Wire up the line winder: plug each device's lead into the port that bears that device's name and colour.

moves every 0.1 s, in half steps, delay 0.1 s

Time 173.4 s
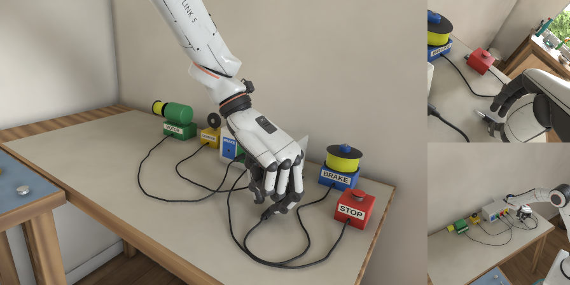C522 R537586386500600500581500441020t521546677i534587678m509587678r486557594l470556585e464459330

R501520498
R501520498
R501520498
R499518498
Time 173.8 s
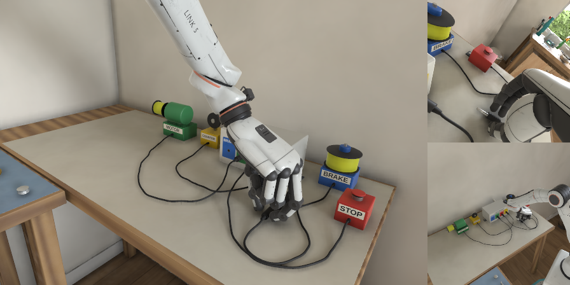C522 R538591386500600500581500441020t521546677i534587678m509587678r486557594l470556585e466461332

R499512498
hold
Rt502499500
hold
Rt502502500i500496500m500497500
Rt501504500i500495500m500495500
Ri500494500
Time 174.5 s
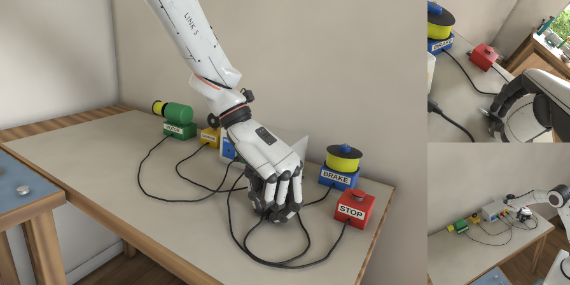C522 R538591386500600501581500441019t520546676i534586678m509586678r486557594l470556585e466461333

Rt501506500i500493499m500495500
Ri500493499m500495500
Rt501506500i500493500m500495500
Rt502507498i499497499m500497498
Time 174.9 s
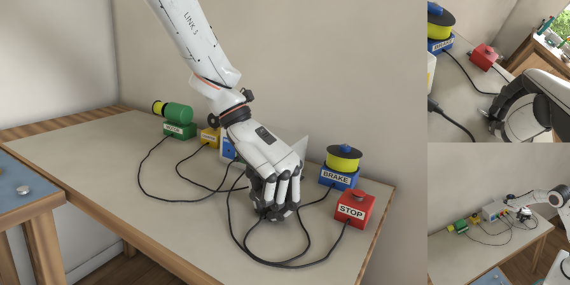C522 R538591386500600501581500441010t520549677i534580678m509581678r486557594l470556585e466461333

Rt503521493i497492496m499492495r500500497l500501497
Rt505534486i496486493m499486492r500500496l501500496
Rt506536485i497484493m499485492r500500496l501501496
Rt506536485i497483493m499484492r500500496l501501496
